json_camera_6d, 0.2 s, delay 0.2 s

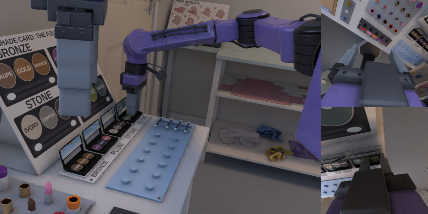R -88 5 1013, -10 92 37, 27 -34 90, 32. L -87 -24 345, -10 92 37, -13 -38 92, 94. Base. Camera 409, 10 -92 -37
{"right": {"position": [-0.088, 0.005, 1.013], "rotation": [-0.956, -0.192, 0.220, 0.275, -0.336, 0.901], "gripper": 0.032}, "left": {"position": [-0.087, -0.024, 0.345], "rotation": [-0.986, -0.047, -0.157, -0.128, -0.380, 0.916], "gripper": 0.094}, "base": [0.000, 0.000, 0.000]}

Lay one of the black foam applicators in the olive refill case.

{"right": {"position": [-0.084, -0.003, 1.007], "rotation": [-0.985, -0.144, 0.093, 0.139, -0.360, 0.923], "gripper": 0.020}, "left": {"position": [-0.087, -0.024, 0.345], "rotation": [-0.986, -0.047, -0.157, -0.128, -0.380, 0.916], "gripper": 0.094}, "base": [0.000, 0.000, 0.000]}
